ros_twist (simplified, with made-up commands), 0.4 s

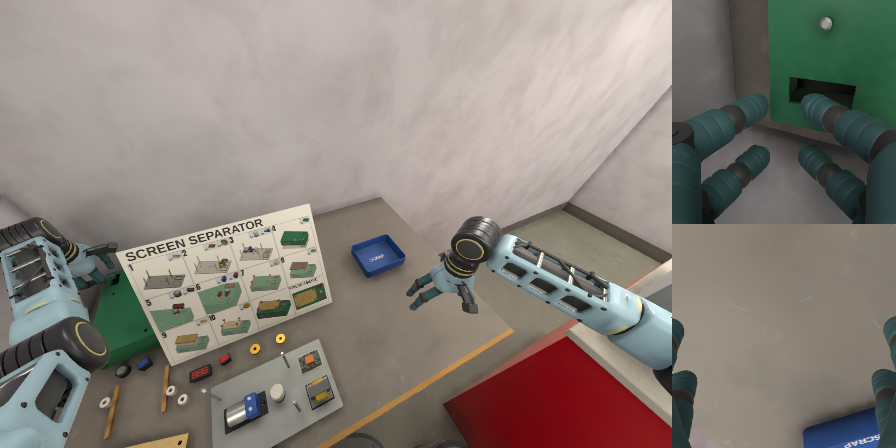R 418 -257 102, 0 0 -100, 0 100 0, 112, tips 19 -66 131, 19 66 131, -19 66 131, -19 -66 131. L 506 667 87, 26 20 -94, -84 -44 -33, 18, tips 19 17 131, 19 -17 131, -19 -17 131, -19 17 131. Base. Head 0 43. Camera 136 1 626, 73 0 -68, 0 -100 0

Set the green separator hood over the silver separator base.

right_twist: {linear: {x: 0.000, y: 0.000, z: 0.000}, angular: {x: 0.00, y: 0.00, z: 0.00}}
right_gripper: {position: 0.112}
right_thumb: {thumb_x: 0.000, thumb_y: 0.000, thumb_z: 0.000}
right_index: {index_x: 0.000, index_y: 0.000, index_z: 0.000}
right_middle: {middle_x: 0.000, middle_y: 0.000, middle_z: 0.000}
right_ring: {ring_x: 0.000, ring_y: 0.000, ring_z: 0.000}
left_twist: {linear: {x: 0.010, y: -0.001, z: -0.023}, angular: {x: 0.00, y: 0.00, z: 0.00}}
left_gripper: {position: 0.018}
left_thumb: {thumb_x: 0.000, thumb_y: 0.000, thumb_z: 0.000}
left_index: {index_x: 0.000, index_y: 0.000, index_z: 0.000}
left_middle: {middle_x: 0.000, middle_y: 0.000, middle_z: 0.000}
left_ring: {ring_x: 0.000, ring_y: 0.000, ring_z: 0.000}
cmd_vel: {linear: {x: 0.000, y: 0.000}, angular: {z: 0.000}}
head: {pan: 0.00, tilt: 0.00}
